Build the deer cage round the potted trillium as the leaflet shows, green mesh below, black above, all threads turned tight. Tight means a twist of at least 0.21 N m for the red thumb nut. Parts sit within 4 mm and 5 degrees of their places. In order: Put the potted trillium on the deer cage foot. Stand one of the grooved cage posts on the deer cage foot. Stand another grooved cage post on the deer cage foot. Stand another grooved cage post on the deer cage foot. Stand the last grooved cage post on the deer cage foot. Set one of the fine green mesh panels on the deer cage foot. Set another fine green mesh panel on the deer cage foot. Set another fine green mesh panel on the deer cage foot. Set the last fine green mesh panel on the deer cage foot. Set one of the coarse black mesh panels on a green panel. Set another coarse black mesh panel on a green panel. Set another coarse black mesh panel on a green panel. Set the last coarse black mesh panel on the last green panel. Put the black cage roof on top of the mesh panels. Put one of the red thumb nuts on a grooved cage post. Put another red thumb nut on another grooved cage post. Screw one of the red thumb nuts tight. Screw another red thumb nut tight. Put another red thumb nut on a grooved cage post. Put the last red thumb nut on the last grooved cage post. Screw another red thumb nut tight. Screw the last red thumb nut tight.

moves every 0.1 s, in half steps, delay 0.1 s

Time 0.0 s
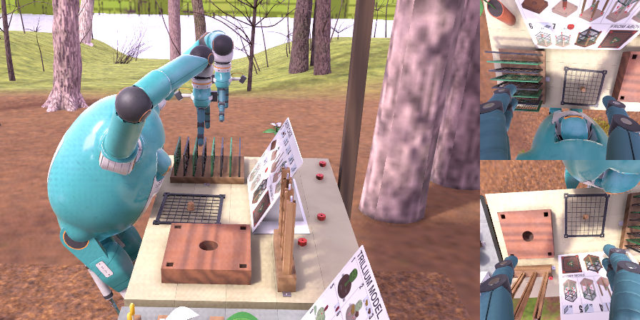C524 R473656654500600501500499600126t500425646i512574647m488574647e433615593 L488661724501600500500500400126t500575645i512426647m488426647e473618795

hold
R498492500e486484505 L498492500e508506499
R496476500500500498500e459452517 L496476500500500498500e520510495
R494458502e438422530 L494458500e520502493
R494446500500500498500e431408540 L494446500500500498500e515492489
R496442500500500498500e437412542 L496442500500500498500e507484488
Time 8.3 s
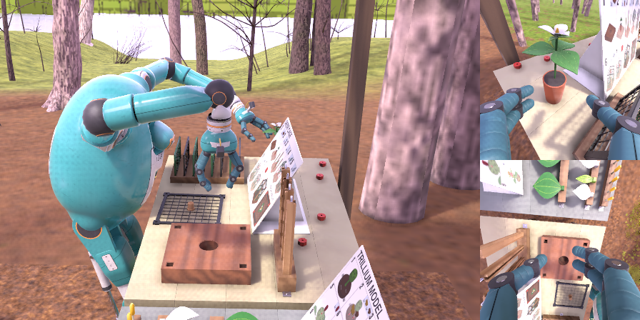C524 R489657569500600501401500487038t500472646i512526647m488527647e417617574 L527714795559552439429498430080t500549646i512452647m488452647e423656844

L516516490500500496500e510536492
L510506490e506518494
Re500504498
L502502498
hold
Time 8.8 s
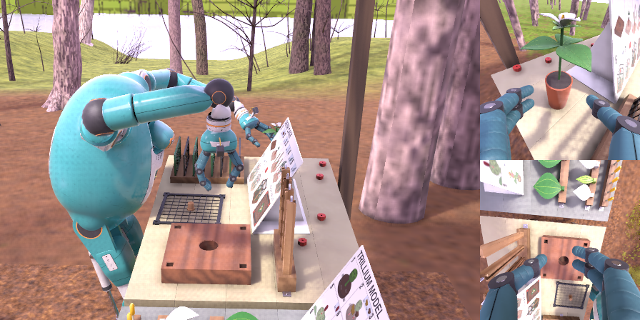C524 R489657569500600500401500486038t500472646i512526647m488527647e417617574 L531718793561550438429500430080t500549646i512452647m488452647e425667842

hold
hold
hold
L522510482
L542522466
L544528462
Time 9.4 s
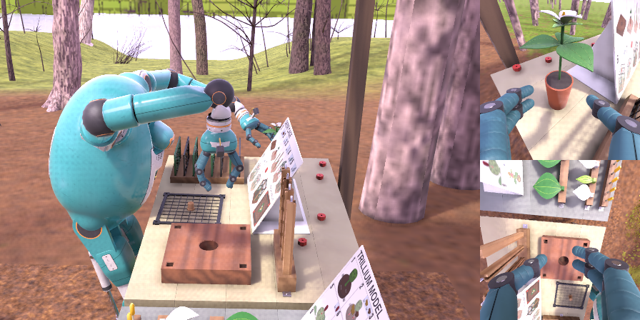C524 R489657569500600500401501487038t500472646i512526647m488527647e417617574 L532719791561550438429500430080t500549646i512452647m488452647e427669842

L536526466
L520516478
hold
hold
Lt500495500i500503500m500503500
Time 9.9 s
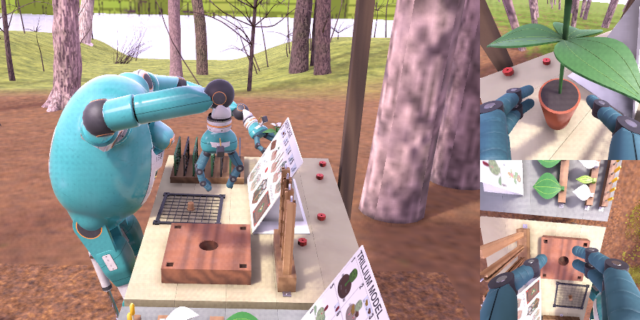C524 R489657569500600500401500487038t500472646i512526647m488527647e417617574 L540724784561550438429500430080t500549646i512452647m488452647e435674837

Li500504500m500504500
Lt500495500
Li500504500m500504500
Lt500498500i500505500m500505500
Lt500496500
Lt500496500i500505500m500505500
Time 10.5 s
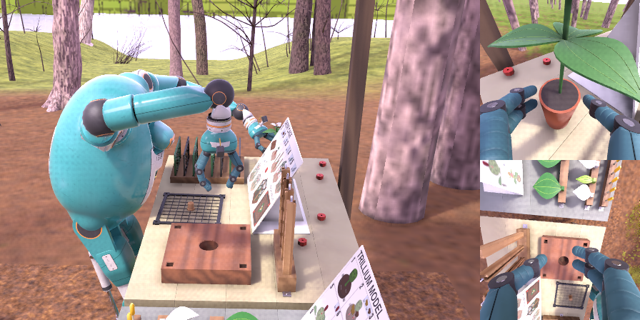C524 R489657569500600500401500487038t500472646i512526647m488527647e417617574 L540724784561550438429500430069t500544646i512458647m488458647e435674837

Lt500495500i500505500m500505500
Lt500495500i500505500m500505500
Lt500495500i500505500m500505500
Lt500495500i500505500m500505500
Lt500495500i500501500m500505500
Lt500499500i500501500m500501500
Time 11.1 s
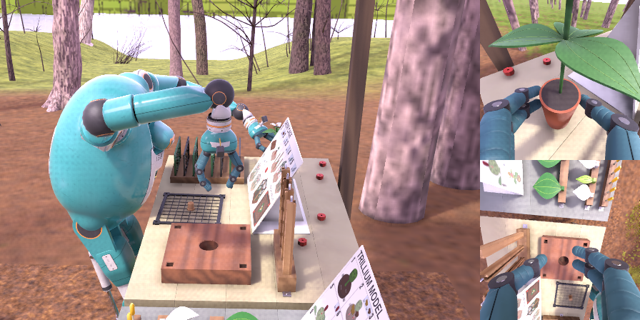C524 R489657569500600500401500487038t500472646i512526647m488527647e417617574 L540724785561550438429500430054t500536646i512465647m488465647e435674837

Lt500492498i500507498m500507498
Lt500483496i500514497m500513497
Lt500477494i500519496m500518496
Li500517496
Lt500477494i500519496m500519496
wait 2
R516504508506506480500
R528512516514512462500
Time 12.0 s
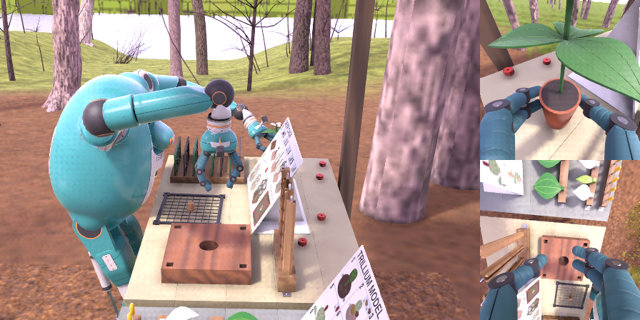C524 R489657569500600500401500487038t500472646i512526647m488527647e417617574 L540724784561550438429500430050t500534645i512466646m488466646e435674837

R518538524534518458500
R500566532556522462500
R482588540574520476500
R472598552584510488500
R488590570576492500500
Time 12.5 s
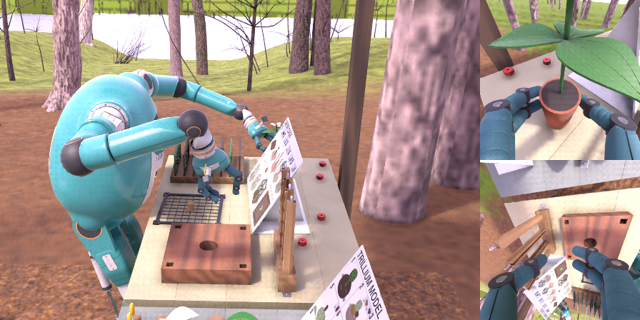C524 R492670578534587535406532512038t500472646i512526647m488527647e402643564 L540724784561550438429500430050t500534645i512466646m488466646e435674837

R510570584558476506500
R522544584534470510500
R522524574514468510500
R522514566504466510500
R518512564494466512500e586520514
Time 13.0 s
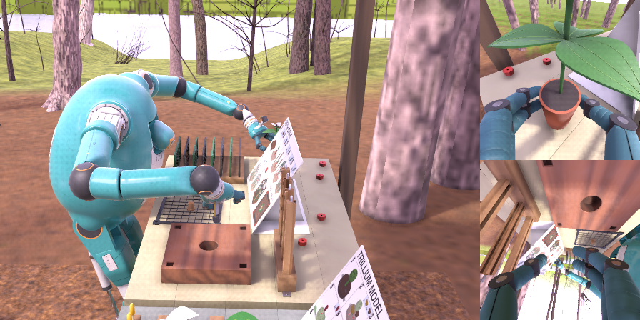C524 R494686599518563575402521506038t500472646i512527647m488527647e409656564 L540724784561550438429500430050t500534645i512466646m488467646e435674837

R514510564482464516500e592526522
R512506564474462516500
R510502560468462516500
R502506552446462522500
R496508542424464522500
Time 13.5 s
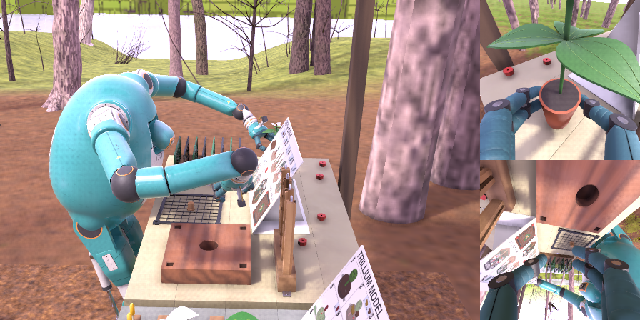C524 R497689617482576563405503469038t500472646i512527647m488527647e435660571 L540724784561550438429500430050t500534645i512466646m488467646e435674837

R494510524420474516500e582460546
R492514508426486508500e556440534
R488524498430494504500e540432528
R484554490428506494500e530444524
R484582482430520484500e522462520
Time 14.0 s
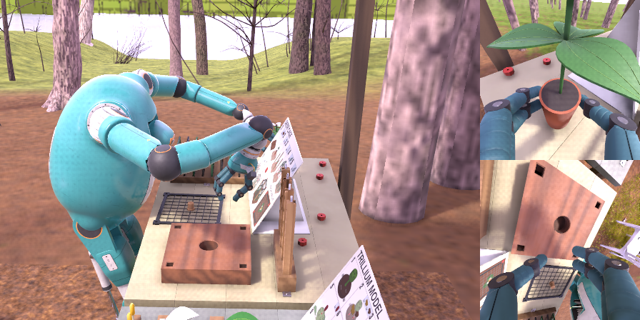C524 R494694621462592495415463463038t500472646i512527647m488527647e455648582 L540724784561550438429500430050t500534645i512466646m488467646e435674837

R500584472460536476500e502476504
R520568466492546470500e478490484
R534542466508544470500
R538520470512534474500
R524506482508518484500
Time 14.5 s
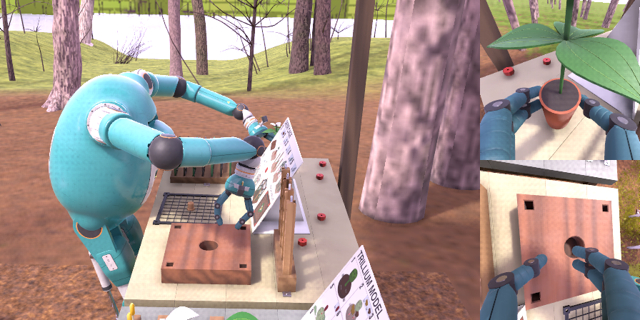C524 R497712613475594478403475505038t500472646i512527647m488527647e454643581 L540724784561550438429500430050t500534645i512466646m488467646e435674837

R508500494504506494500
hold
hold
R502470502502500496500 L500472500
R506436506506500492500 L500438498
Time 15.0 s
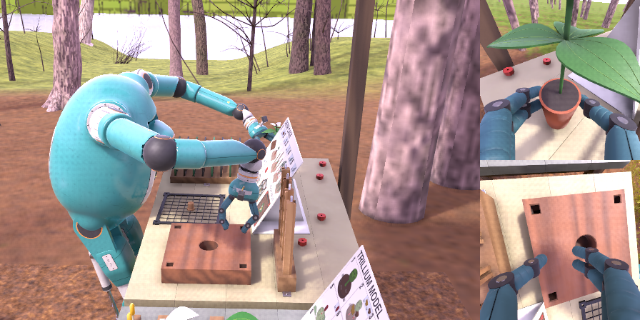C524 R501713611480596483403482513038t500472646i512527647m488527647e452643580 L540724784561550438429500430050t500534645i512466646m488467646e435674837

R508402506512500486500 L496402492
R510382506516500482500 L490384484
R510370508516500480500 L488372480
R510376508516500482500 L488378478498502500500
R510402506512500488500 L490404482
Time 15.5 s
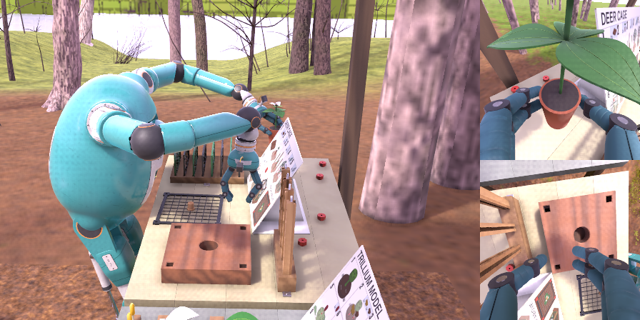C524 R503685613494600494401495511038t500472646i512527647m488527647e444632576 L538698782561550439429501430050t500534645i512466646m488467646e433656841

R508432504506500494500 L494430488
R504466504502500498500 L498464494
hold
hold
hold
